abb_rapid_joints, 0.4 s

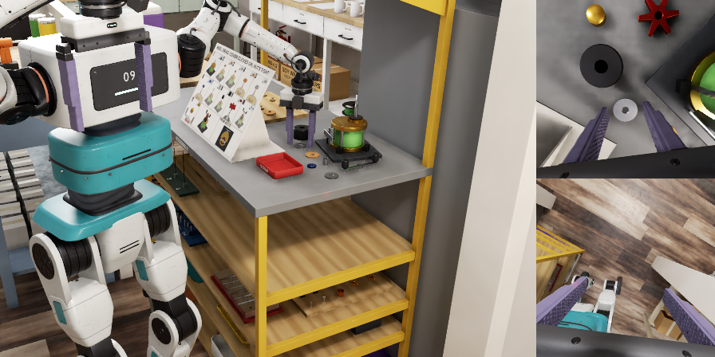R joints 130 42 -89 93 -56 115 -121, 385 -214 390, 0 0 -100, 0 -100 0, 128. L joints 71 127 -99 102 -83 64 -98, 118 641 16, 0 0 -100, 94 33 0, 58. Torso joints 389. Base. Camera 1231 -768 727, -60 68 -43, 75 67 1
T_ROB_R: MoveAbsJ [130.4,42.4,-88.5,93.5,-56.0,115.2,-120.7], vmax, fine, tool0;
T_ROB_R: g_MoveTo 128.0;
T_ROB_L: MoveAbsJ [71.1,127.0,-99.4,102.3,-83.4,63.9,-97.8], vmax, fine, tool0;
T_ROB_L: g_MoveTo 57.7;
Set_torso [389.1];
Set_base [0.0,0.0,0.0];

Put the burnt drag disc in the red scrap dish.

T_ROB_R: MoveAbsJ [130.3,42.4,-88.6,93.6,-56.1,115.1,-120.6], vmax, fine, tool0;
T_ROB_L: MoveAbsJ [69.8,130.5,-86.6,103.3,-79.9,75.4,-100.1], vmax, fine, tool0;
T_ROB_L: g_MoveTo 60.7;
Set_torso [390.0];
